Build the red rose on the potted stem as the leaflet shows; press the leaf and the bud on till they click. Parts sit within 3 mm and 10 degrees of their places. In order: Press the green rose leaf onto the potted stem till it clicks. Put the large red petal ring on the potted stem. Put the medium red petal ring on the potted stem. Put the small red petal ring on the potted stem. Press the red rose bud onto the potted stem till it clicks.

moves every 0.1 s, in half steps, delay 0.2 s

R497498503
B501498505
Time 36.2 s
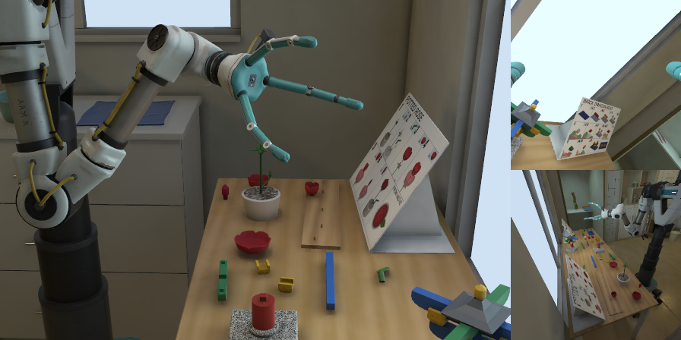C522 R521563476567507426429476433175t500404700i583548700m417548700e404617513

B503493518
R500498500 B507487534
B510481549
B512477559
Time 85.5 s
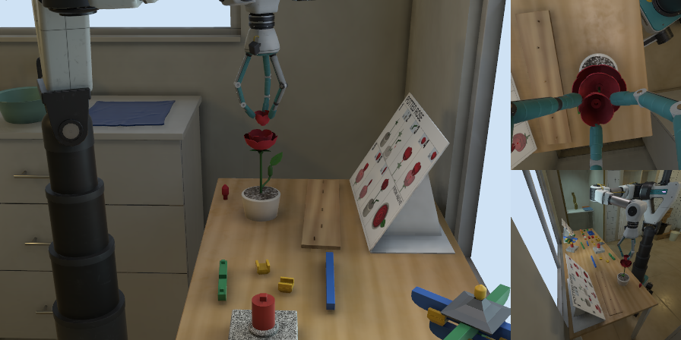C522 R502610614501600499427501568037t500475699i522512699m479512699e519520527

hold
hold
hold
R500506502497500503500
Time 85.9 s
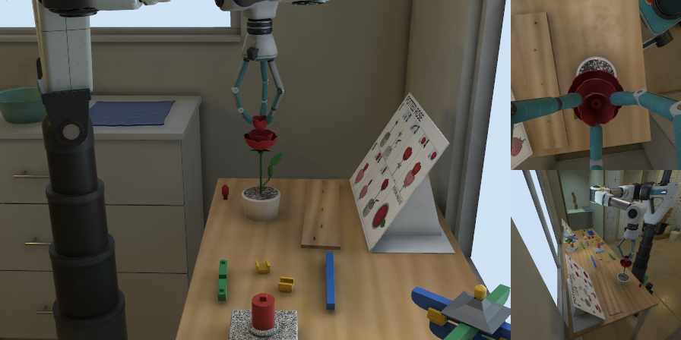C522 R502611614501600499427501568037t500475699i522512699m479512699e519520527

R500514502495500503500
R500518502495500503500
R500518502i494498498m504498499
R498514501
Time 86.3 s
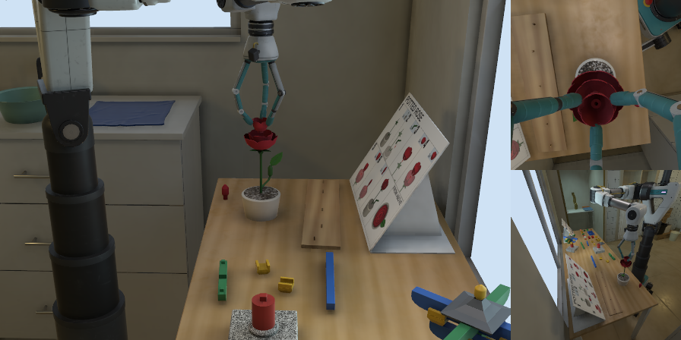C522 R502613614499600497426501568037t500475699i522512699m479512699e519522528

R496512501
R496512501
R498512501
R498512501
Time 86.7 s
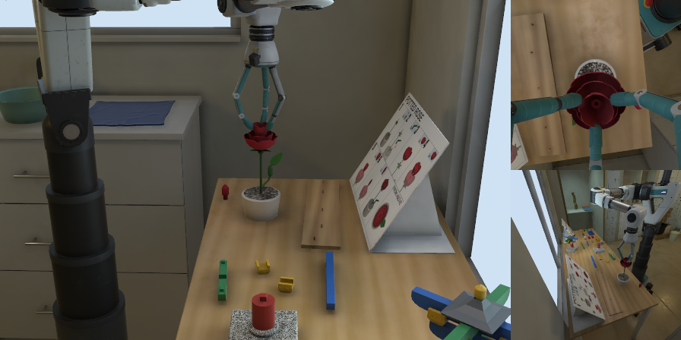C522 R502616614499600496426502568037t500475699i522513699m479512699e519523529

R498510501
R498506501
R498502501
hold
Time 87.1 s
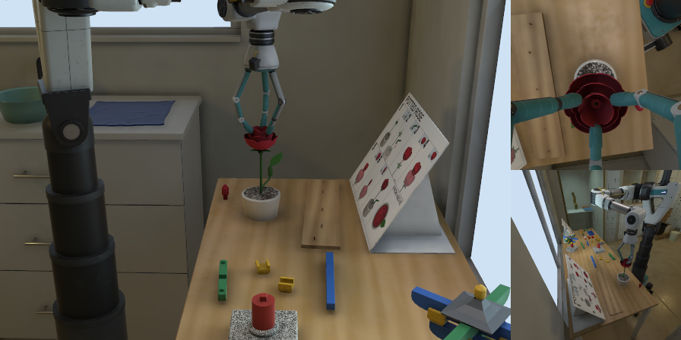C522 R502618614499600496426502568037t500475699i522513699m479512699e519524529

hold
hold
Rt500502499i496498499m504499499
Rt500501500i499499500m501500500
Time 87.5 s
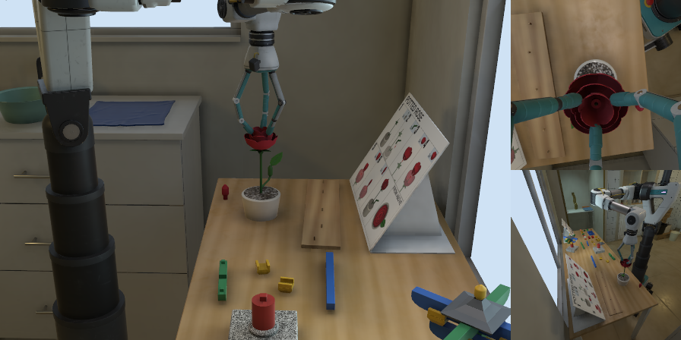C522 R502618614499600496426502568037t500475699i522513699m479512699e519525529

Rt500499500i501500500m499500500
Rt500498500i501501500m499501500
Rt500498500i502501500m498501500
Rt500498500i502501500m498501500
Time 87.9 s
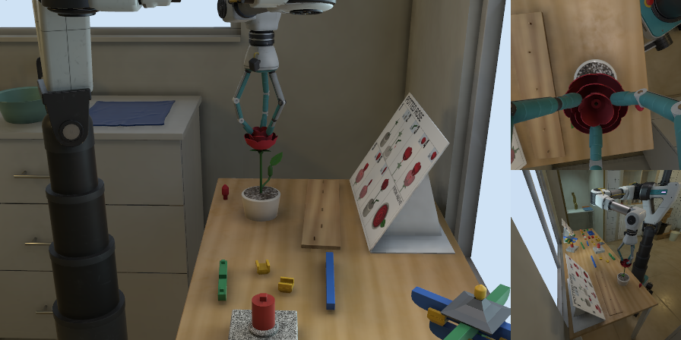C522 R502618614499600496426502568038t500475699i523513699m478512699e519524529

Rt500498500i502501500
Rt500497500i502502500m497502500
hold
Rt500499500
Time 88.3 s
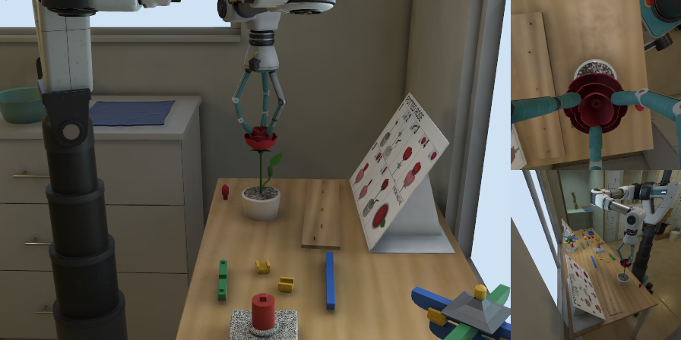C522 R502618614499600496426502568041t500472699i524514699m478513699e519524529

Rm497501501
Rt500501500
hold
R494492499i503500501
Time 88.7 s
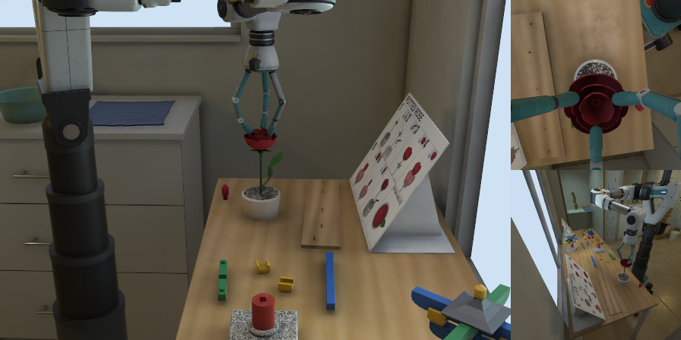C522 R502618614499600496426502568043t500472699i523515698m477514699e519524529

R491476496
R473468483i501500501
R443470463t500499500i499500500e505478472
R410494446m501500500
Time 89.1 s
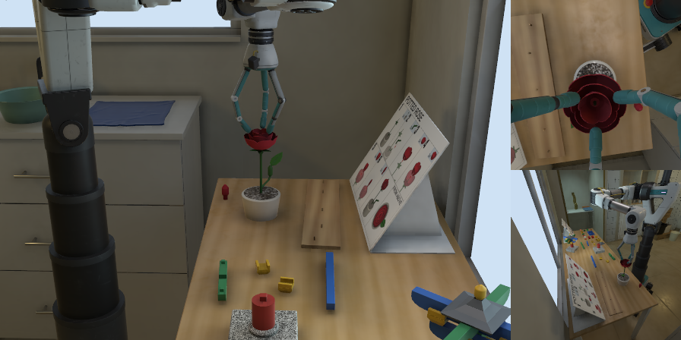C522 R500615613499600496427502568045t500472699i526515699m475514699e519523528

R386520438502500500500t500499501
R379550449509498498500
R384580471521496497500
R403602507536494495500t500505500i496498500m504498500
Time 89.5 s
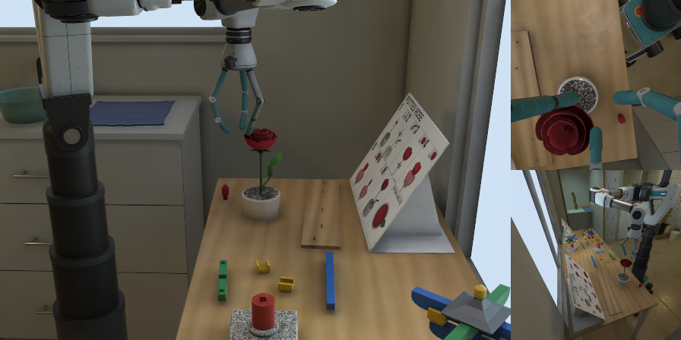C522 R484617604500600498426501568045t500471700i525515699m475514699e520524523

R432612543553494495500
R465612574560494492500t500502500i499499500m501499500
R493608593560492490500t500507498i492495498m508495498
R513600602554492489500t500501500i499499500m500499500e455622466
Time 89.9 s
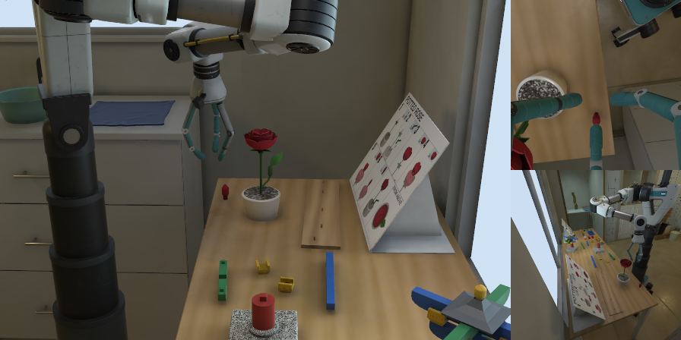C522 R471636610503597524424487564037t500476700i522513699m479513699e517546519

R528594602544494490500
R529582588531496491500t500497501
R525570566522498495500
R518548544t500499500
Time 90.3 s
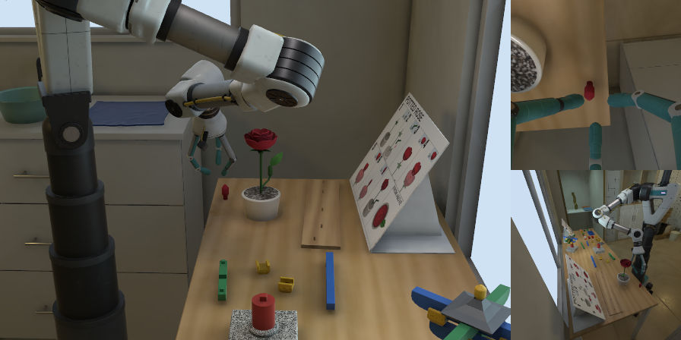C522 R475652629506587549421475556034t500477700i520512699m479511699e510564517

R511526521507500498500
hold
hold
hold
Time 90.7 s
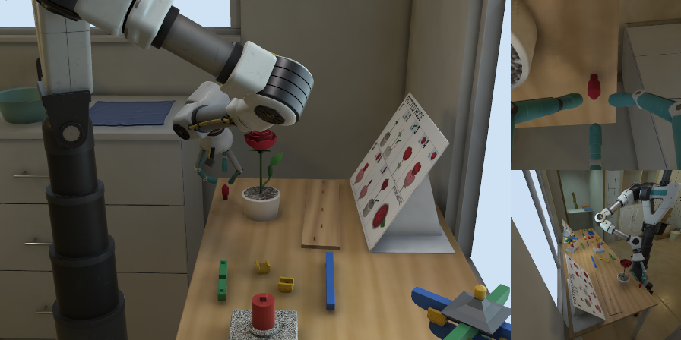C522 R477658634507584553420473554035t500476700i520512699m479512699e507570517

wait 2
R500512506
R501526511
R499536512
R499534512
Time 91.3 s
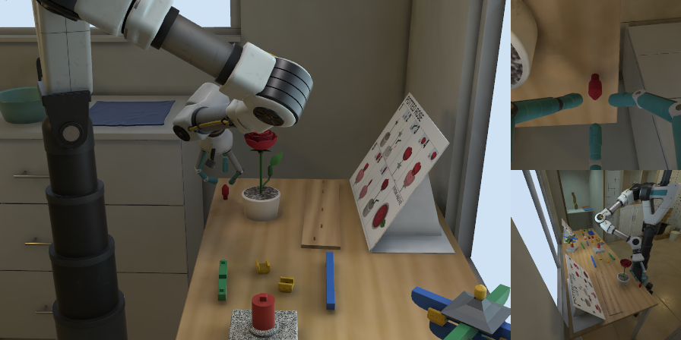C522 R478659635508584554420473554035t500476700i520512699m479512699e507571518

R498526510
R498520508502500499500
R501512504
R500506502
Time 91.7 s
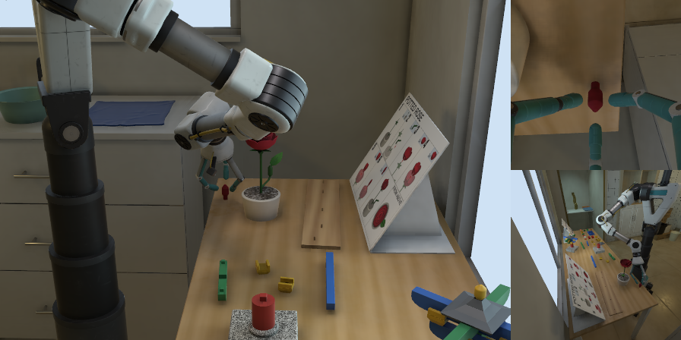C522 R478665637507584554420473554035t500476700i520512699m479512699e505574519

R498502501500500500500
R498500501
Rt500503500i498499500m502499500
Rt500509500i493496500m507497500
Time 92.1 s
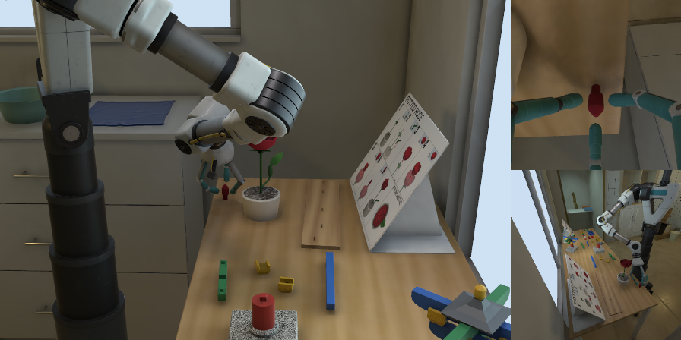C522 R478666637508584554420473554035t500476700i520512699m479512699e504575519

Rt500512500i490494500m510495500
Rt500502500i495497500m505497500
Rt500505498i495497498m505497498
Rt500504498i495497498m505497498
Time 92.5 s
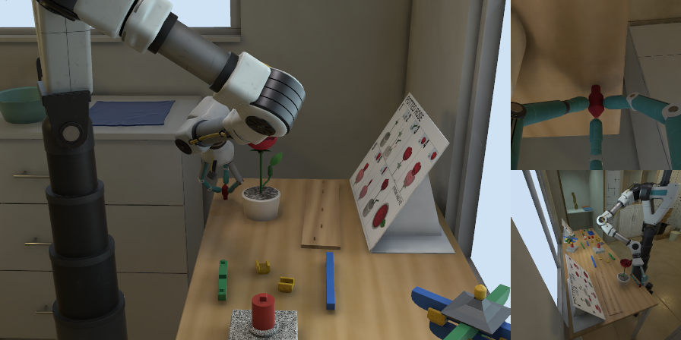C522 R478666637508584554420473554017t500486700i513507699m487508699e504575519

hold
hold
R496480499
R493458494e516474494
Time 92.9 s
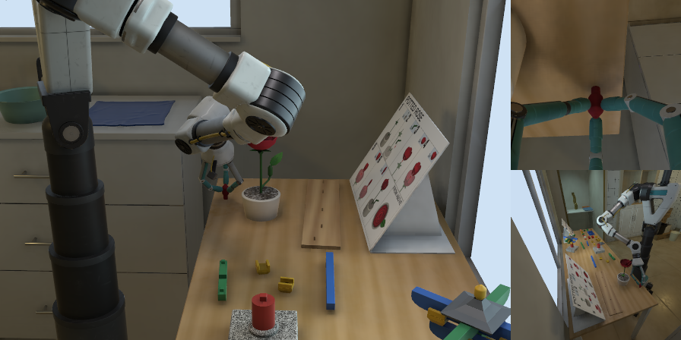C522 R478666637508584554420473554014t500486699i512507699m488507698e504575519

R491428479e526458480
R489406462500502500500e530448464
R489386446
R491376436
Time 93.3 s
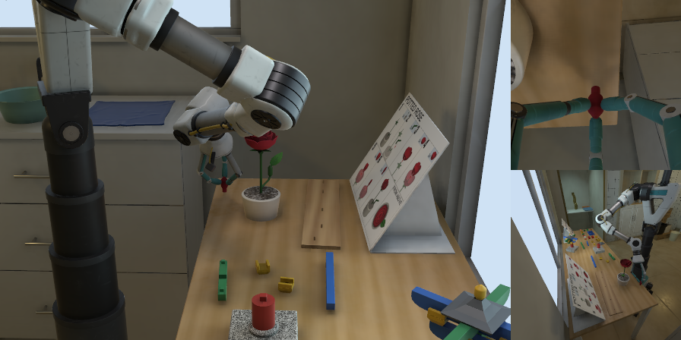C522 R477656634508584554420472554014t500486699i512507699m488507698e508569516

R498380435500502500500
R504390443
R512400452498504500500e521430448
R519402457498506500500e520424452
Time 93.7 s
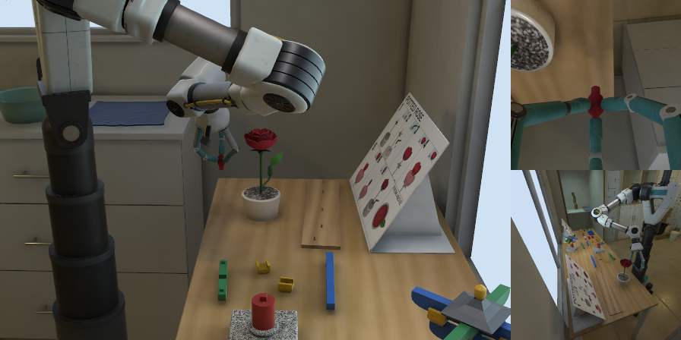C522 R477636623509583555421472555014t500486699i512507699m488507698e512558505

R528404462498508500500
R537404466498508501500
R546408472498510501500
R557412479500512500500
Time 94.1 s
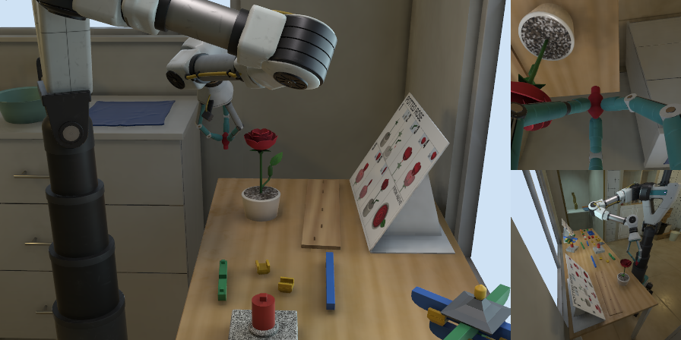C522 R482619616511584554423472558014t500486699i512507699m488507698e515545497

R569422488500514500500
R580432495500516500500
R572462502498512500500
R554496505498508500500
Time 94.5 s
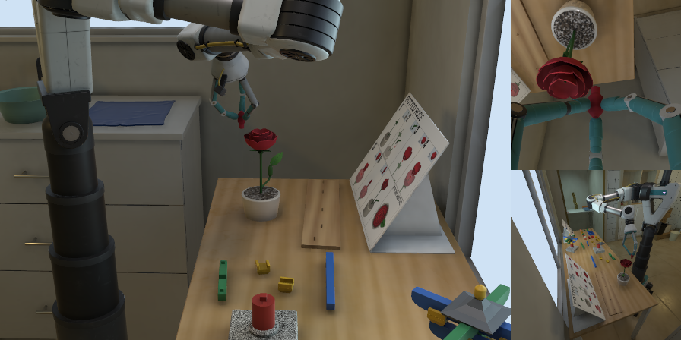C522 R494605613515584553428472564014t500486699i512507699m488507698e516534491

R530510505e498498491
R512508503500502498500e498502493
Re498500493
hold
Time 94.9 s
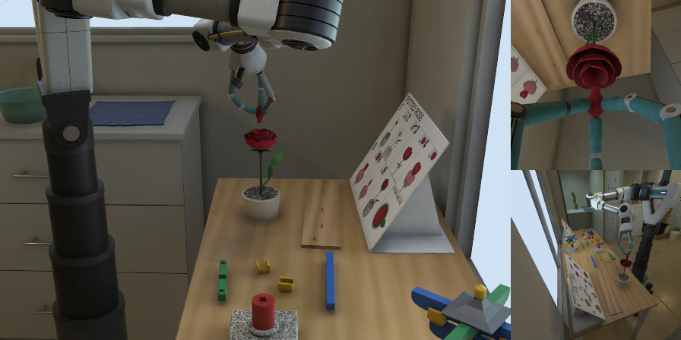C522 R501605613517584552431473567014t500486699i512507699m488507698e516532490

hold
hold
R498514501502500500500
R496528499
R497536497502500500500
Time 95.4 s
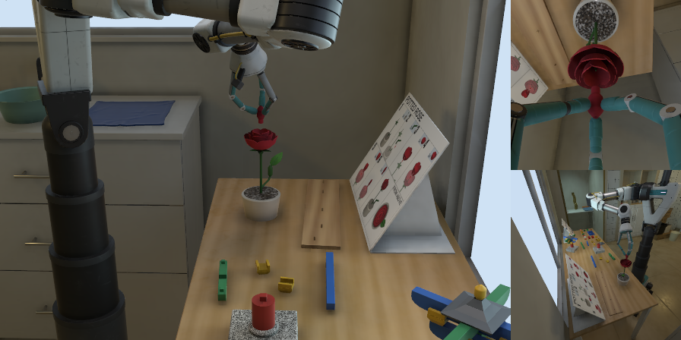C522 R501605613517584552431473567014t500486699i512507699m488507698e516532489

R498534500
R498528501
R498522501
R498514501
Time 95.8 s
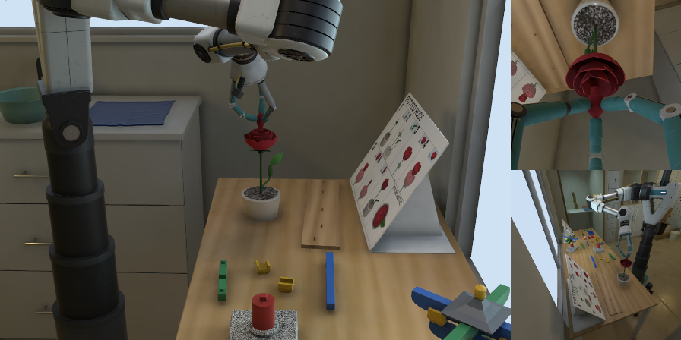C522 R501611613517583553431472566014t500486699i512507699m488507698e515537489

R498508501
R496506501
R496506501
Rt500503500i495499499m504499499
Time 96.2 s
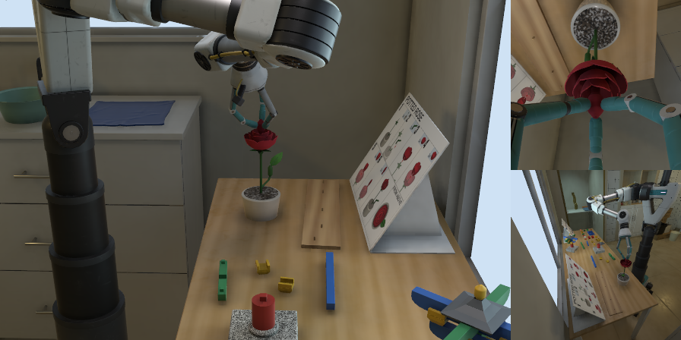C522 R502614613517583553431472566014t500486699i512507699m488507698e514539489

hold
hold
hold
R498502501
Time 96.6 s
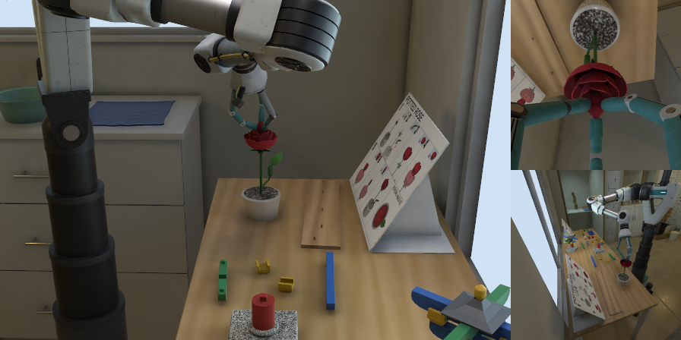C522 R501615613517583553431472566014t500487699i511508699m488508699e514539489

R498506501
R498508501i496497498m504497499
R498508501
hold
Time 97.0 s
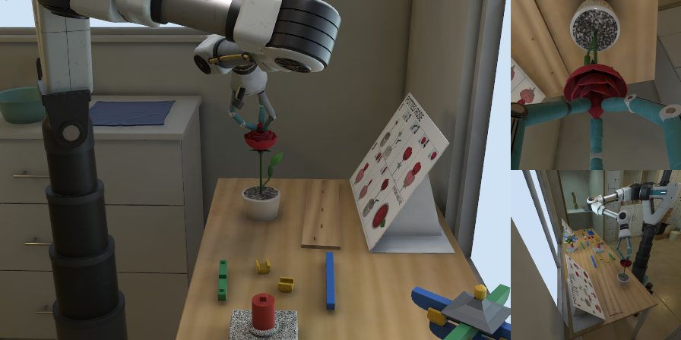C522 R501616613517583553431472566014t500487699i511508699m488508699e514540489

hold
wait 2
R498498501
R498492501
hold
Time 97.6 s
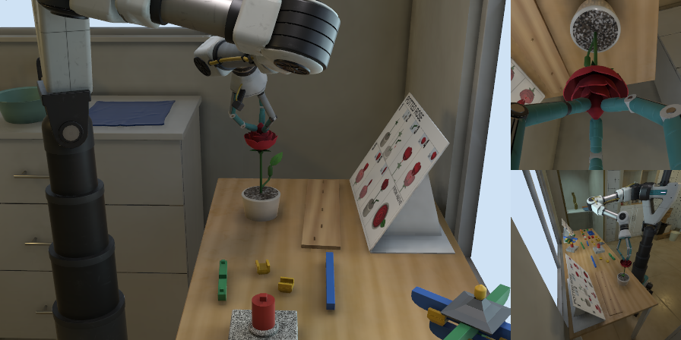C522 R501616613517583553431472566014t500487699i511507698m488507699e514540489

hold
hold
hold
hold
Rt500502499i498499499m502499499
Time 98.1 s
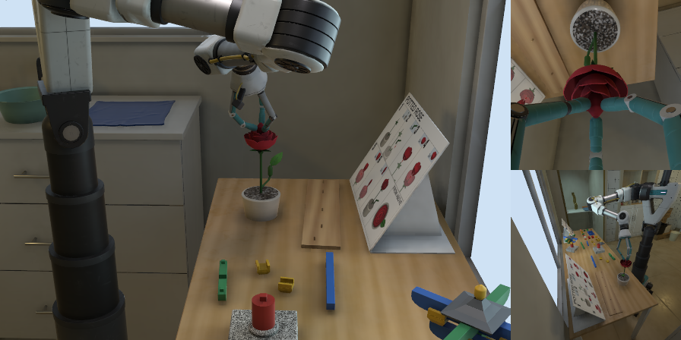C522 R501615613517583553431472566015t500486700i512507699m488507699e514540489

Rt500501500i499500500m499500500
Rt500499500i501501500m499501500
Rt500498500i501501500m498501500
Rt500497500i502501500m498501500
Rt500497500i502501500m497502500
Rt500494500i505502500m496502500
Ri504502500m496502500
hold
Ri502501501
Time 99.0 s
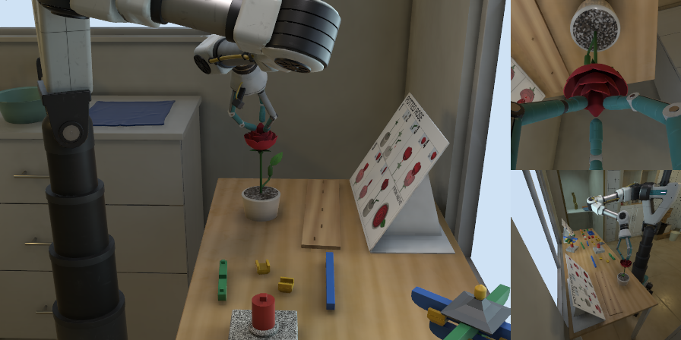C522 R501615613517583553431472566025t500480700i516509699m484510699e514540489

R496490499t500494500i506503501m495503500
R495478495t500492500i508505500m493504500e501478488
R498456493i506504500
R502432492
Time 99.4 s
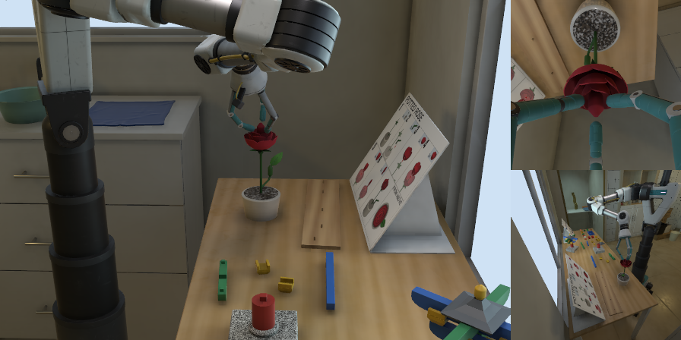C522 R501614612517583553431472566035t500475699i520512700m480512699e514539488

R514414493
R528404488i501500500
R537408485
R538422481
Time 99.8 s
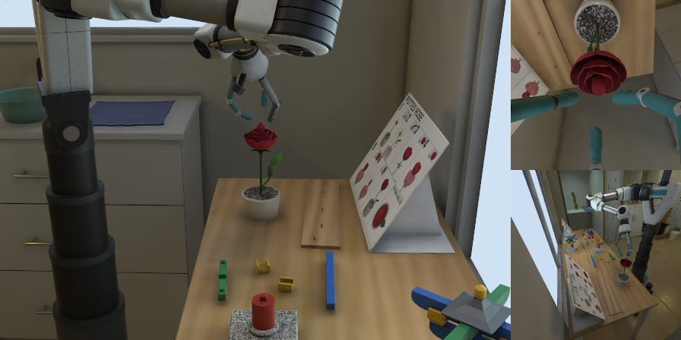C522 R504601611517583553431472566045t500471699i525515699m475515699e515529485

R527444482
R515470489
hold
hold
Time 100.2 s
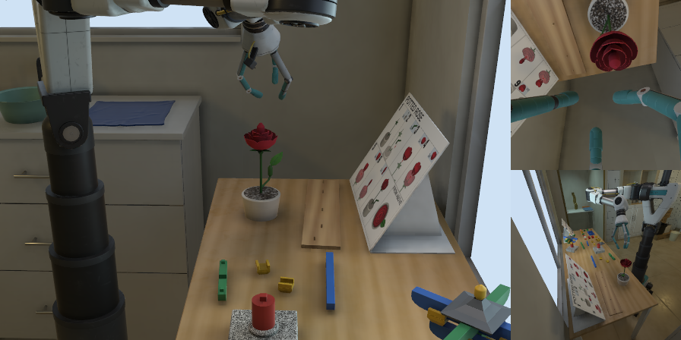C522 R509591607517583553431472566046t500471699i526515699m475515699e513521480

hold
hold
hold
hold
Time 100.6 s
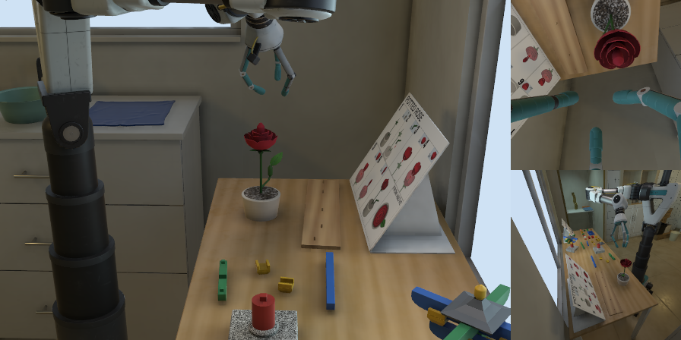C522 R510590607517583553431472566046t500471699i526515699m475515699e513520480

hold
hold
hold
hold
